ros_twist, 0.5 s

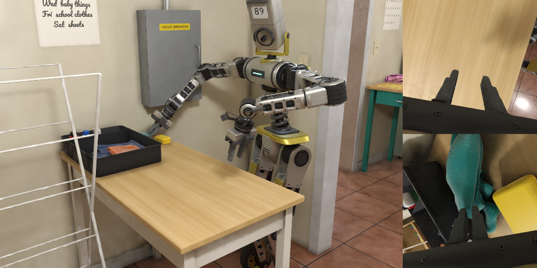R 526 -407 60, 68 -8 -73, -72 9 -69, 9. L 384 309 141, 9 -30 -95, -95 -31 1, 40. Base. Camera 1020 1529 631, -36 -89 -28, -92 38 -1

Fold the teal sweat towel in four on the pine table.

right_twist: {linear: {x: -0.018, y: -0.014, z: 0.030}, angular: {x: 0.00, y: -0.07, z: -0.01}}
right_gripper: {position: 0.036}
left_twist: {linear: {x: 0.000, y: 0.000, z: 0.000}, angular: {x: 0.00, y: 0.00, z: 0.00}}
left_gripper: {position: 0.040}
cmd_vel: {linear: {x: 0.000, y: 0.000}, angular: {z: 0.000}}
